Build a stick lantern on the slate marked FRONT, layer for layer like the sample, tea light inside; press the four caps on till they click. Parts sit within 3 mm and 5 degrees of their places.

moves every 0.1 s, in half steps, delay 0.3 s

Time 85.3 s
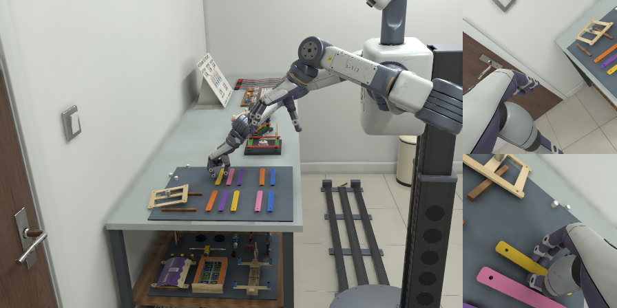C521 R477687667500600500401500515015t515531625i524561626m506561626r490540564l479539558e557614720 L521600545500600500598500480096t515512623i521394624m504394625r487393622l472396602e604573485

hold
hold
hold
R500484500
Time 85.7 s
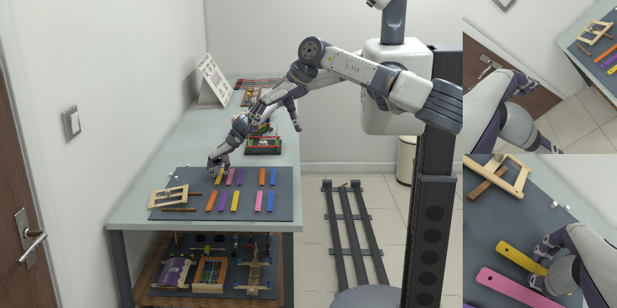C521 R476686667500600500401500515015t515531625i524561626m506561626r490540563l479539557e557614720 L521600545500600500598500480096t515512623i521394624m504394625r487393622l472396602e604573485

R504464503
R513440517e509466535
R528428534500498500500e518454553
R545432559
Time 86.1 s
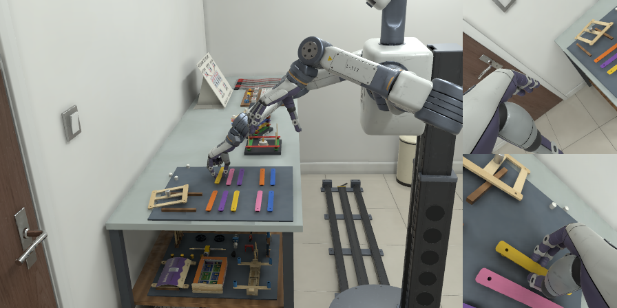C521 R476684667500600500401500515015t515531625i524561626m506561626r490540563l479539557e557614720 L521600545500600500598500480096t515512623i521394624m504394625r487393622l472396602e604573485

R560448574
R566460583
R566460585
R566460583e580468576
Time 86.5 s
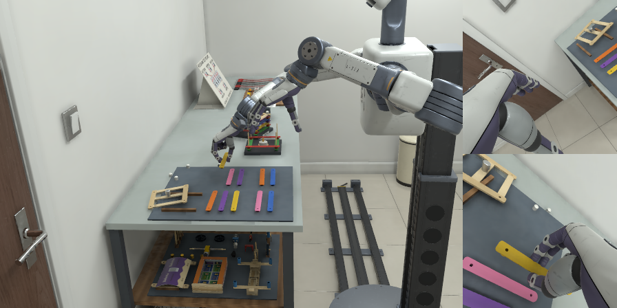C521 R483670675500600500401500514015t515531625i524561626m506561626r490540563l479539557e561606730 L521600545500600500598500480096t515512623i521394624m504394625r487393622l472396602e604573485

R566462583e582464568
R568464584e589464564
R568466584
R570476586
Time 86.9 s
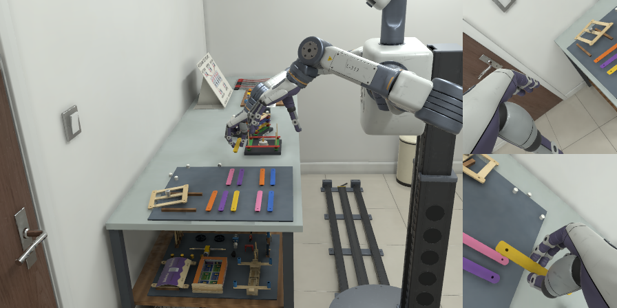C521 R497662692500600500401500514015t515531625i524561626m506561626r490540563l479539557e576601747 L521600545500600500598500480096t515512623i521394624m504394625r487393622l472396602e604573485

R569486588
R571494591500498500500
R571496589
R571496589
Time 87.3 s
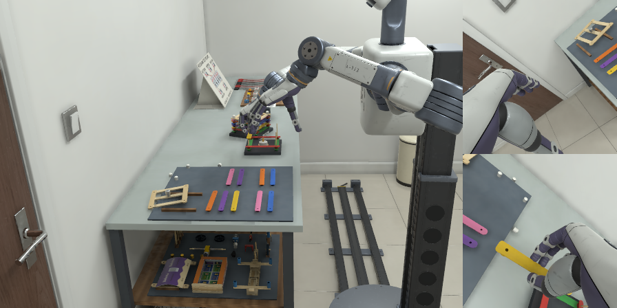C521 R511656709500600500401500514015t515531625i524561626m506561626r490540563l479539557e595595758 L521600545500600500598500480096t515512623i521394624m504394625r487393622l472396602e604573485

R569496588500500498500
R568496586
R563498579
R545510557
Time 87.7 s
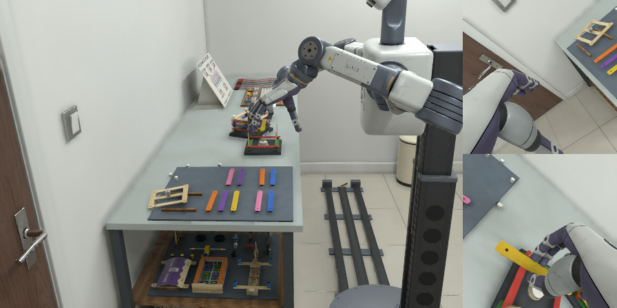C521 R526655728500600500401500513015t515531625i524561626m506561626r490540563l479539557e619591764 L521600545500600500598500480096t515512623i521394624m504394625r487393622l472396602e604573485

R526520532
R508518512
hold
hold
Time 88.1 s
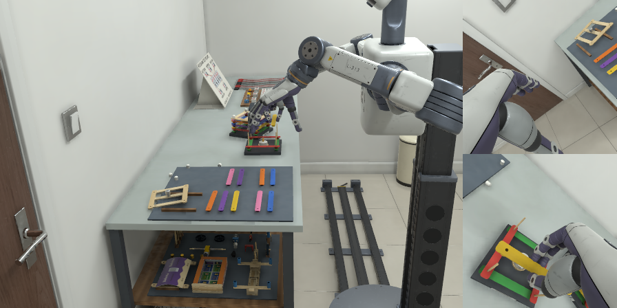C521 R537656741500600500401500513015t515531625i524561626m506561626r490540563l479539557e636587764 L521600545500600500598500480096t515512623i521394624m504394625r487393622l472396602e604573485

hold
R502498500
R504504499500498500500
R509512498498496502500
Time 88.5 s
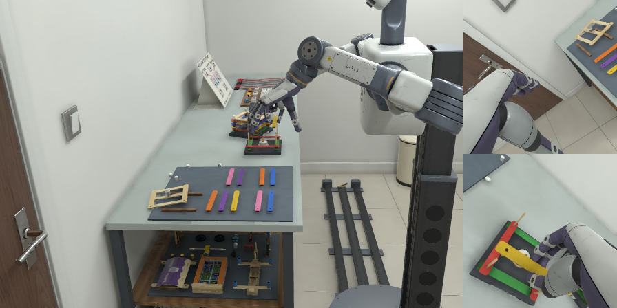C521 R537658742500600500401500513015t515531625i524561626m506561626r490540563l479539557e637587764 L521600545500600500598500480096t515512623i521394624m504394625r487393622l472396602e604573485

R511518496
R506518499
R500514500
R498510500
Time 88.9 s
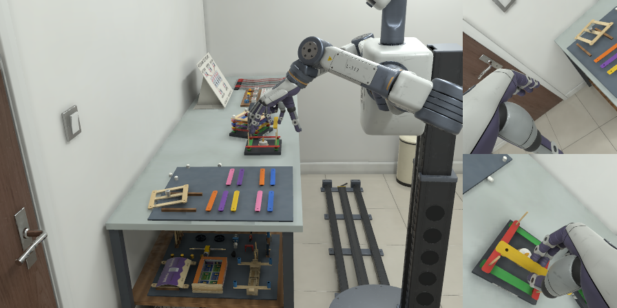C521 R539659742500600499401500512015t515531625i524561626m506561626r490540563l479539557e638587764 L521600545500600500598500480096t515512623i521394624m504394625r487393622l472396602e604573485

R500506500
hold
hold
hold
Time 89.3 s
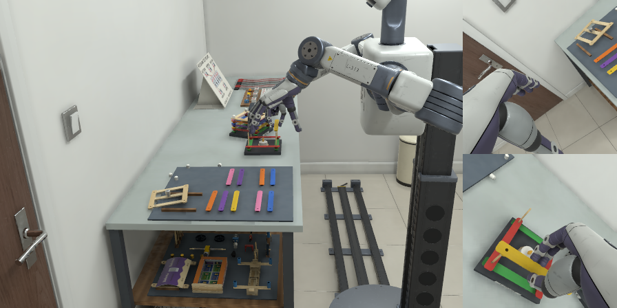C521 R539662742500600499401500512015t515531625i524561626m506561626r490540563l479539557e638587764 L521600545500600500598500480096t515512623i521394624m504394625r487393622l472396602e604573485

R500504498
R498506498
R498506498
R500506500
R500508500
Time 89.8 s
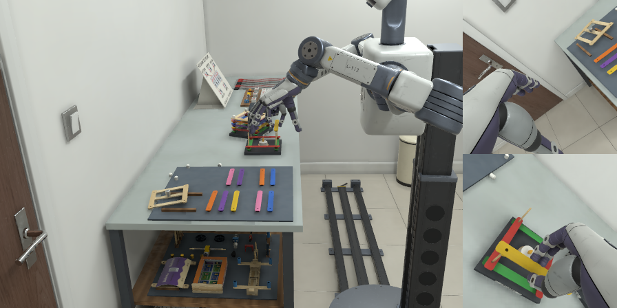C521 R539662742499600499401500512015t515531625i524561626m506561626r490540563l479539557e638587764 L521600545500600500598500480096t515512623i521394624m504394625r487393622l472396602e604573485

R500510500
R500522500
R500538500
R500554500
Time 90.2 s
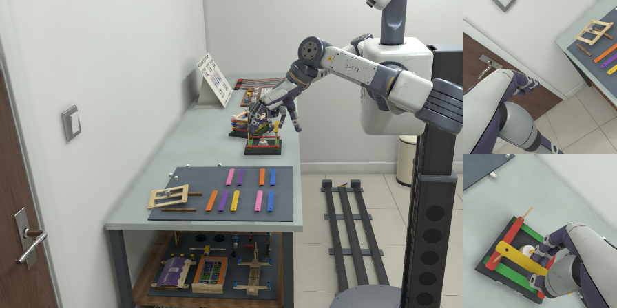C521 R539664742500600499401500512015t515531625i524561626m506561626r490540563l479539557e637587764 L521600545500600500598500480096t515512623i521394624m504394625r487393622l472396602e604573485

R500564500
R500554500
R500534500t500503499
R500514500t500501500i500499500m500499500
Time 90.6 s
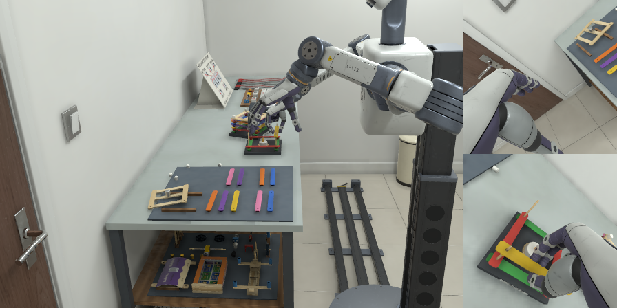C521 R539670742500600499401500512015t515531625i524561626m506561626r490540563l479539557e635589764 L521600545500600500598500480096t515512623i521394624m504394625r487393622l472396602e604573485

Rt500499500i500501500m500501500
Rt500497500i500504500m500504500
Rt500495500i500505500m500505500
R500500500t500496500
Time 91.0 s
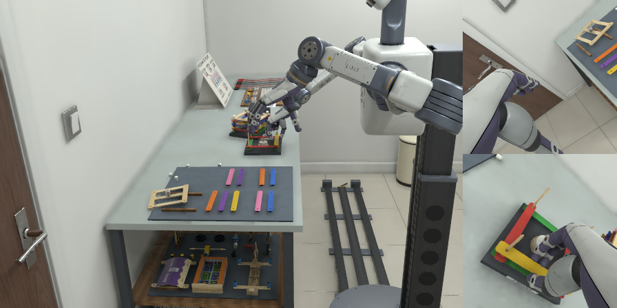C521 R539679742500600499401500512016t515531625i524561626m506561626r490540563l479539557e632591764 L521600545500600500598500480096t515512623i521394624m504394625r487393622l472396602e604573485

Rt500498500m500503500r500500502l500500501
Rt500501500l500500502
hold
Rr500500502
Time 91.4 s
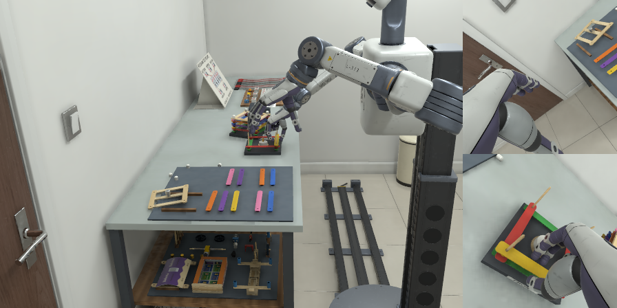C521 R539679742500600499401500512024t515526625i524566626m506566626r490540563l479539557e632591764 L521600545500600500598500480096t515512623i521394624m504394625r487393622l472396602e604573485

Rm500499500l500500501
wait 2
R500484500
R500462500
R500430500
R498408498
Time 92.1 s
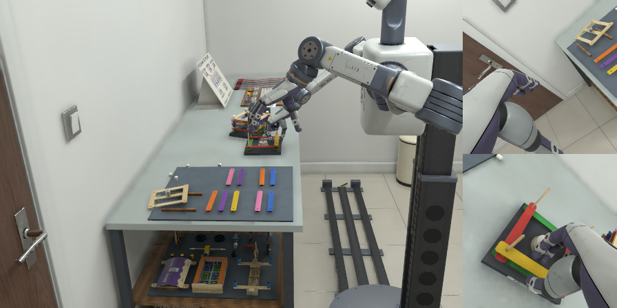C521 R539679742500600499401500512024t515527625i524566626m506566626r490540566l478539559e632591764 L521600545500600500598500480096t515512623i521394624m504394625r487393622l472396602e604573485

R490406478
R482422451
R469456422
R461486402e422512504
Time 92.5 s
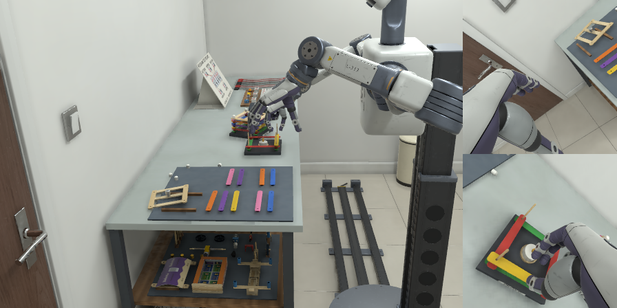C521 R539663741499600499401499512024t515527625i524566626m506566626r490540566l478539559e636588764 L521600545500600500598500480096t515512623i521394624m504394625r487393622l472396602e604573485

R460504391e402514500
R458508389
R460512389
R460512391
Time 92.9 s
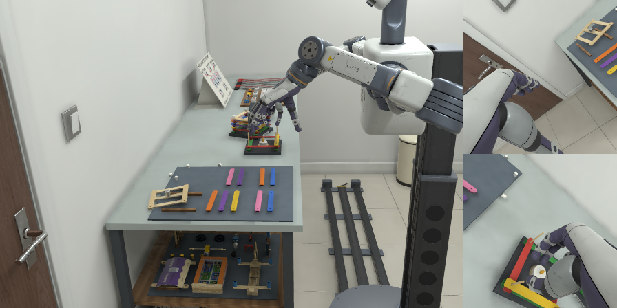C521 R533656725500600499401500512024t515527625i524566626m506566626r490540566l478539559e629589765 L521600545500600500598500480096t515512623i521394624m504394625r487393622l472396602e604573485

R460514391
R459516393e386526458
R460520391
R459522393
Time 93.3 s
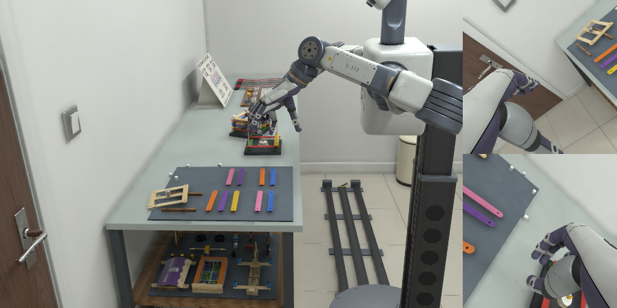C521 R524658702500600499401500512024t515527625i524566626m506566626r490540566l478539559e607594762 L521600545500600500598500480096t515512623i521394624m504394625r487393622l472396602e604573485

R461522392
R461520394e406530423
R461522394500498500500e411526416
R459522393e420528412
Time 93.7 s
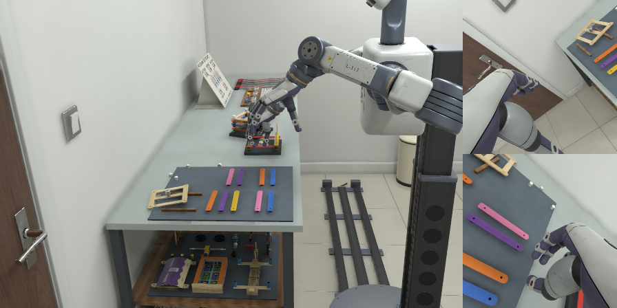C521 R516662680500600499401500512024t515527625i524566626m506566626r490540566l478539559e584600752 L521600545500600500598500480096t515512623i521394624m504394625r487393622l472396602e604573485

R460522391e428526407
R461520394500500500500e435522402
R461520394e442522398
R461520394e452522398
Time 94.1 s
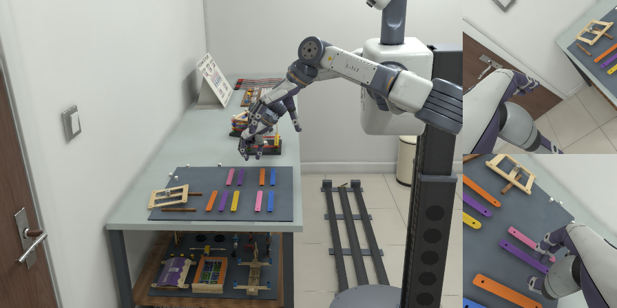C521 R507667658500600499401500511024t515527625i524566626m506566626r490540566l478539559e566606735 L521600545500600500598500480096t515512623i521394624m504394625r487393622l472396602e604573485

R461520392e458520391
R461520396e465516393
R462522398e474514392
R466524409e484514403
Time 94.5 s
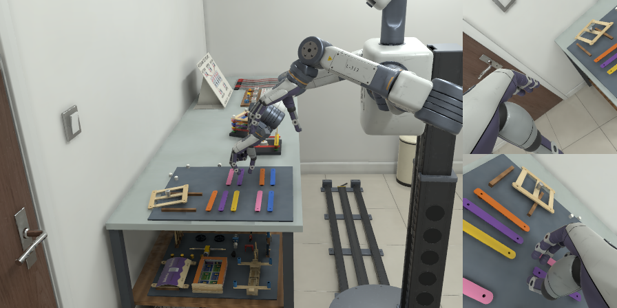C521 R499671636501600500401501511024t515527625i524566626m506566626r490540566l478539559e553611714 L521600545500600500598500480096t515512623i521394624m504394625r487393622l472396602e604573485

R477528436e494516429
R488530469e504526460
R495520493e507522487
hold
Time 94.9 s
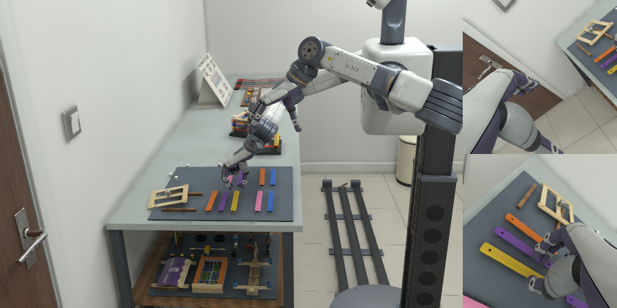C521 R492676617501600500401501511024t515527625i524566626m506566626r490540566l478539559e548614693 L521600545500600500598500480096t515512623i521394624m504394625r487393622l472396602e604573485

hold
R500500500
hold
R500508500
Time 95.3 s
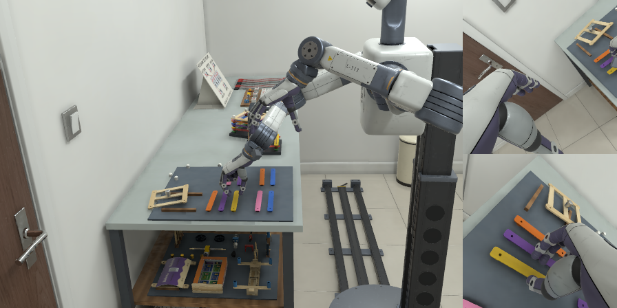C521 R491679615500600500401500511024t515527625i524566626m506566626r490540566l478539559e548618688 L521600545500600500598500480096t515512623i521394624m504394625r487393622l472396602e604573485

R500520500500498500500e511528494
R502530498e516538493
R502532498
R500524500
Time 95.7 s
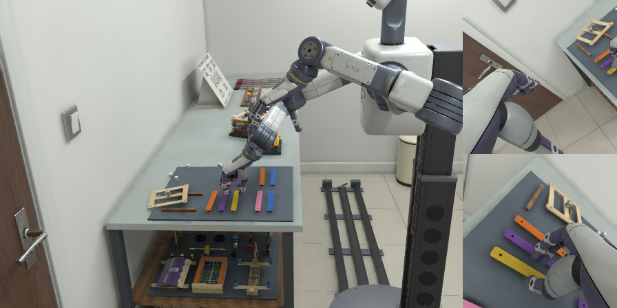C521 R491680614500600500401500511024t515527625i524566626m506566626r490540566l478539559e548618688 L521600545500600500598500480096t515512623i521394624m504394625r487393622l472396602e604573485

R500518500
R500514500
hold
hold
